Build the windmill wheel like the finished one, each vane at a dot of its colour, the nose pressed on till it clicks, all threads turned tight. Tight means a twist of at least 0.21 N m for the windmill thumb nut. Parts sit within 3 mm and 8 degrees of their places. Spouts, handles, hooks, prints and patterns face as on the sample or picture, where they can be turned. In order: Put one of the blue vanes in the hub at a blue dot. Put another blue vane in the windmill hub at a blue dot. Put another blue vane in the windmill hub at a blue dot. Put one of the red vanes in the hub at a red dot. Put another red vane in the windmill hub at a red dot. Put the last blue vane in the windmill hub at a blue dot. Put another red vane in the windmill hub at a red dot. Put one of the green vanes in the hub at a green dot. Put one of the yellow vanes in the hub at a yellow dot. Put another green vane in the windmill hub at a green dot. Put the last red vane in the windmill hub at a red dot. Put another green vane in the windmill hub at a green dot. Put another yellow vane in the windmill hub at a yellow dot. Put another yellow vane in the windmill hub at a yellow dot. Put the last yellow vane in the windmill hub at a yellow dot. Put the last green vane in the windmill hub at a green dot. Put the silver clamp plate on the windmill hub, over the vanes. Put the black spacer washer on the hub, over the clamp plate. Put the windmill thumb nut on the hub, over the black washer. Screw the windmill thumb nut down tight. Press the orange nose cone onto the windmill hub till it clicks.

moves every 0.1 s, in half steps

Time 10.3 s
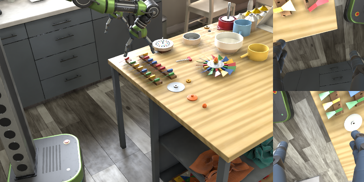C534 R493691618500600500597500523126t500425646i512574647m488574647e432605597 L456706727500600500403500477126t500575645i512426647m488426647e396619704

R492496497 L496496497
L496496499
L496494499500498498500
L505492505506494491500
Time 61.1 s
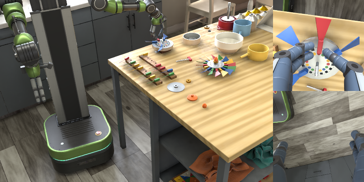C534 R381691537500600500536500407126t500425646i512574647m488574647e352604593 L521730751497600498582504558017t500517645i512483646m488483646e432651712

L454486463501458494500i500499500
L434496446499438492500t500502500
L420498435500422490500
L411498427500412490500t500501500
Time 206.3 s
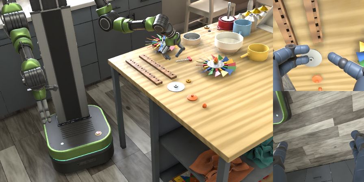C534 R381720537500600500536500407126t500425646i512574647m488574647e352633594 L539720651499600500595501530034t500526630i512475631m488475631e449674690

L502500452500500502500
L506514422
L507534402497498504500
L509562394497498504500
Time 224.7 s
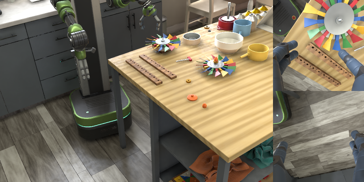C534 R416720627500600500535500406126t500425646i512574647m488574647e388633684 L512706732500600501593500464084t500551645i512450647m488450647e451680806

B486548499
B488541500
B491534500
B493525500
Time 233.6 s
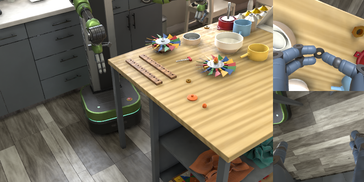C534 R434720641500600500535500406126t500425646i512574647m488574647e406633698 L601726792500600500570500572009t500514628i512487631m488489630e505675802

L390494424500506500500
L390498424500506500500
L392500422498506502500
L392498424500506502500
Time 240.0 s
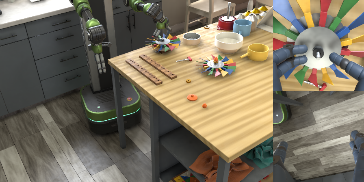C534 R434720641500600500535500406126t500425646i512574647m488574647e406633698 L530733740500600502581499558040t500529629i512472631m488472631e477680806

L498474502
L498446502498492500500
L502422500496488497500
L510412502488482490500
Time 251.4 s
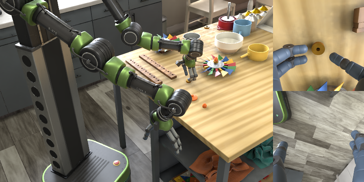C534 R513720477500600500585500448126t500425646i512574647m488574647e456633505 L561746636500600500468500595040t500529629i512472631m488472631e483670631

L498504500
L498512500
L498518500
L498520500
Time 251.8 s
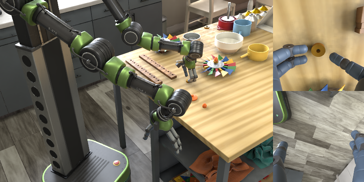C534 R513720477500600500585500448126t500425646i512574647m488574647e456633505 L561749636500600500468500595040t500529629i512472631m488472631e484670631

L498522500
L498520500
L496514501
L496510501
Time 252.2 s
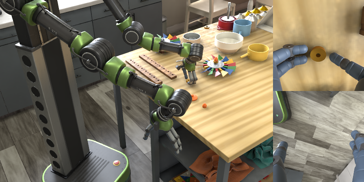C534 R513720477500600500585500448126t500425646i512574647m488574647e456633505 L561752636500600500468500595040t500529629i512472631m488472631e485669630

hold
L498502500
Lt500501501
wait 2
Lt500496501i500505500m500505500
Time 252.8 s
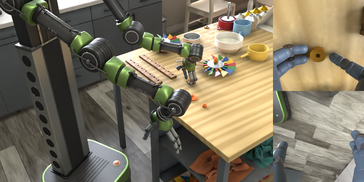C534 R513720477500600500585500448126t500425646i512574647m488574647e456633505 L561753637500600500468500595040t500529629i512472631m488472631e485669630

hold
Li500505500m500505500
Lt500495500i500505500m500505500
Li500505500m500505500
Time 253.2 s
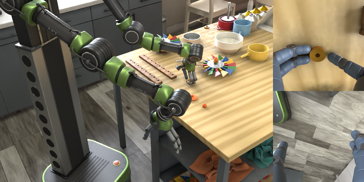C534 R513720477500600500585500448126t500425646i512574647m488574647e456633505 L561753637500600501467500595030t500525629i512478631m488478631e485669630

Lt500495500i500505500m500505500
Lt500496501i500505500m500505500
Lt500498501i500502500m500505500
Lt500499500i500501499m500501499
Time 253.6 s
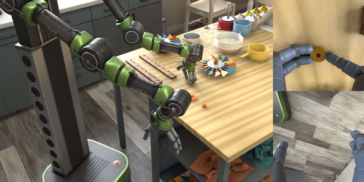C534 R513720477500600500585500448126t500425646i512574647m488574647e456633505 L561752637500600500468500595022t500522629i512482631m488482631e485669630

Lt500497498i500502498m500501498
Lt500495497i500504498m500503498
hold
hold
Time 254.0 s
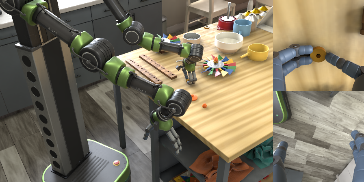C534 R513720477500600500585500448126t500425646i512574647m488574647e456633505 L561753637500600500468500595022t500521628i512482630m488482630e485669630

hold
L498496500
L498490500
L498474500
L495454503
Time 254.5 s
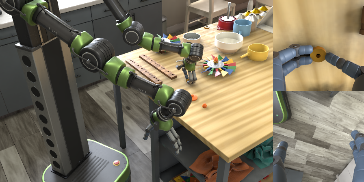C534 R513720477500600500585500448126t500425646i512574647m488574647e456633505 L561751636500600500468500595022t500521628i512482631m488482630e485670630

L491430515500498498500
L486412532501494496500
L480404557503488494500
L471406584503482494500
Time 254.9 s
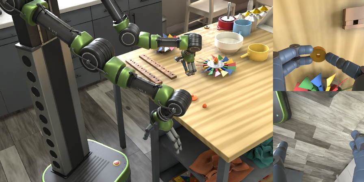C534 R513720477500600500585500448126t500425646i512574647m488574647e456633505 L560738641502600501465500594022t500521628i512482631m488482630e479673633

L465422604503476494500
L461440615503474494500
L460464621503474494500
L460480623501474494500
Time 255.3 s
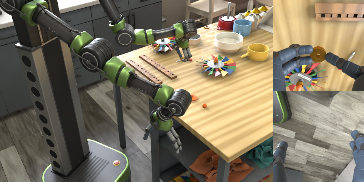C534 R513720477500600500585500448126t500425646i512574647m488574647e456633505 L554727660506600503452501587022t500521628i512482631m488482630e473675638

L460492623501474496500
L460496621501474496500
L460498621500474498500
L460498621500472498500
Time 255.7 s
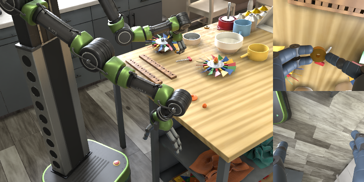C534 R513720477500600500585500448126t500425646i512574647m488574647e456633505 L547726682508600503438502579022t500521628i512482631m488482630e470676644

L460498623500472500500
L460496623500474500500
L460498623498474502500
L460498621498474502500
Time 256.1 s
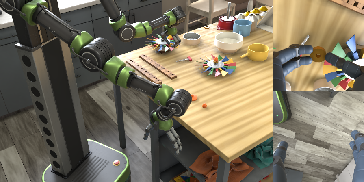C534 R513720477500600500585500448126t500425646i512574647m488574647e456633505 L541726703507600503426503568022t500521628i512482631m488482630e472674652

L462496621497474504500
L460496621497474504500
L460496621497474506500
L461498615497472506500
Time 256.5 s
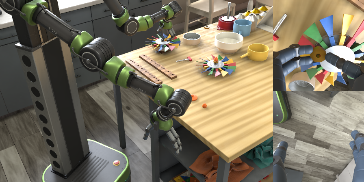C534 R513720477500600500585500448126t500425646i512574647m488574647e456633505 L534726725504600502416503555022t500521628i512482631m488482630e477669663

L468496600497472506500
L473496581497474506500
L483496552499474506500t500496499i500505498m500504498
L489498528499474504500
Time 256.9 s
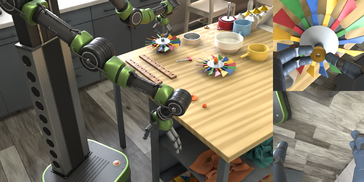C534 R513720477500600500585500448126t500425646i512574647m488574647e456633505 L530726740501600500409501541022t500521628i512482631m488482630e482662675

L494500509502478502500
L495500503502482500500
L496502499500488500500
L496502499500492500500
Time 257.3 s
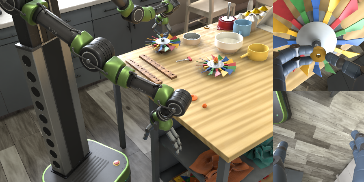C534 R513720477500600500585500448126t500425646i512574647m488574647e456633505 L529726741500600500404500529022t500521629i512482631m488482630e484660677

hold
hold
hold
L501498496
L501498492
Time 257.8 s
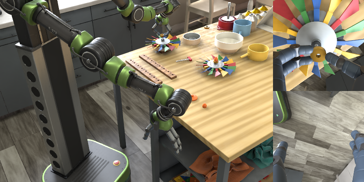C534 R513720477500600500585500448126t500425646i512574647m488574647e456633505 L529727741500600500404500528022t500521629i512482631m488482630e484659677

L502498490
L502498490
hold
hold
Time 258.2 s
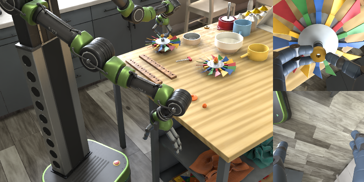C534 R513720477500600500585500448126t500425646i512574647m488574647e456633505 L530727740500600500404500528022t500521629i512482631m488482630e484660677

hold
hold
L496500499498500500500
L496502499
L496504499
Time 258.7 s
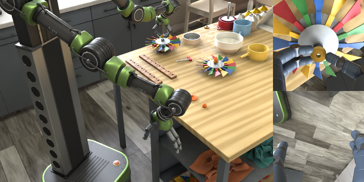C534 R513720477500600500585500448126t500425646i512574647m488574647e456633505 L530727740500600499404500528022t500521629i512482631m488482630e484659677

L498506500500500498500
L498508500
L496508499
L496506497
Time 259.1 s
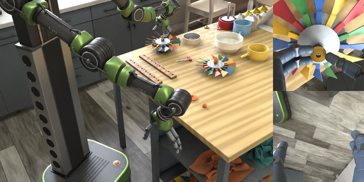C534 R513720477500600500585500448126t500425646i512574647m488574647e456633505 L530729740500600500404500528022t500521629i512482631m488482630e484659677

hold
hold
hold
L498500500
L498504500
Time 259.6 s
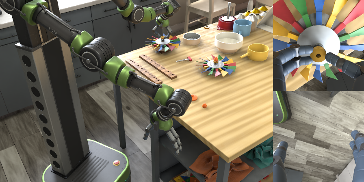C534 R513720477500600500585500448126t500425646i512574647m488574647e456633505 L530730740500600500404500528022t500521629i512482631m488482630e484659677

L498506500
L496506499
L496504499
L496502499500504500500
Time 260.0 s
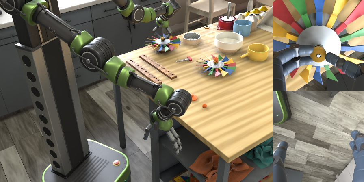C534 R513720477500600500585500448126t500425646i512574647m488574647e456633505 L530731740500600499404500528022t500521629i512482631m488482630e484659677

L498500500500520500500
L498500500500542500500
L498500500500574500500
L496500499500598500500
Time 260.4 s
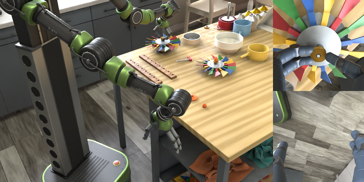C534 R513720477500600500585500448126t500425646i512574647m488574647e456633505 L530731740500600499416501554022t500521629i512482631m488482630e482662674

L496500499500614500500
L496500499500620500500
L496500499502622498500
L496500499502622498500
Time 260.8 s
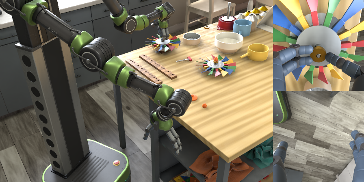C534 R513720477500600500585500448126t500425646i512574647m488574647e456633505 L530731740500600499472501596022t500521629i512482631m488482630e473670666

L496500499502620498500
L496500499500618500500
L498500502500600498500
L498500502502578498500
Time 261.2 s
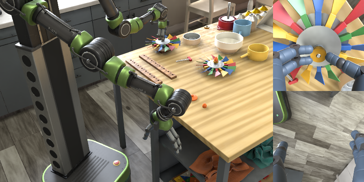C534 R513720477500600500585500448126t500425646i512574647m488574647e456633505 L530731740499600499537501593022t500521629i512482631m488482630e465674662

L498498502503546496500
L498500502500522498500
hold
hold
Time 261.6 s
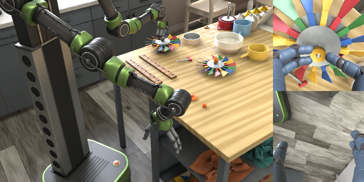C534 R513720477500600500585500448126t500425646i512574647m488574647e456633505 L530731740499600500550500586022t500521629i512482631m488482630e463674661

hold
Lt500497499i500504498m500503499
Lt500499500i500501500m500501500
L498498500t500501500i500499500m500499500
L496498499500500500500t500502500i500498500m500498500
Lt500504500i500497500m500497500
Lt500505500i500496500m500496500
Lt500508500i500490500m500490500
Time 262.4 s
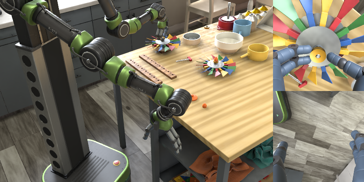C534 R513720477500600500585500448126t500425646i512574647m488574647e456633505 L530731740499600500550500586029t500525629i512479631m488479630e463675661

hold
hold
hold
hold
L498496500
